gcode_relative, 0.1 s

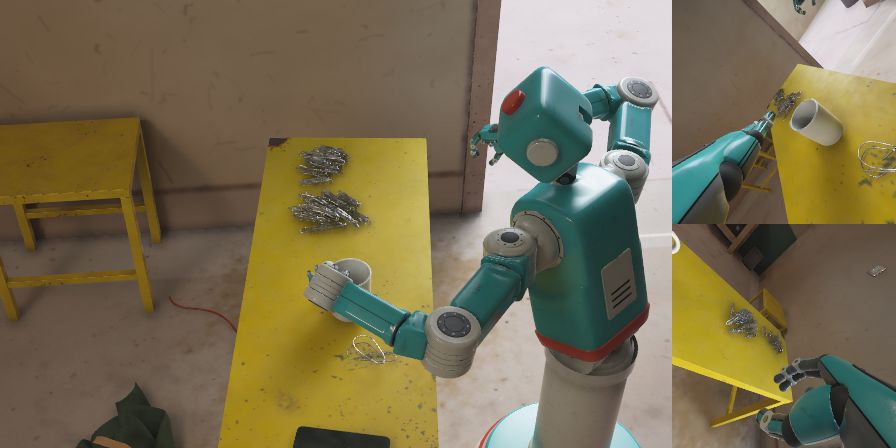R 369 -110 695, 20 6 -98, 94 26 21, 24, tips 10 14 82, 15 48 82, 5 48 83, -6 26 43, -14 26 39. L 294 362 676, 11 -9 -99, -78 61 -14, 20, tips 37 -69 49, 18 -95 64, 3 -101 67, -11 -95 64, -26 -80 58. Camera -598 1127 1857, 57 -50 -65, -67 -74 -2

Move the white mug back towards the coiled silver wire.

T1 G91 G1 X0.0 Y0.0 Z0.0 A0.0 B0.0 C0.0 S23.8
T2 G91 G1 X-4.7 Y-7.3 Z-11.3 A0.8 B1.3 C1.4 S19.5
T2 M100 (middle) 0.0 -0.8 -2.0
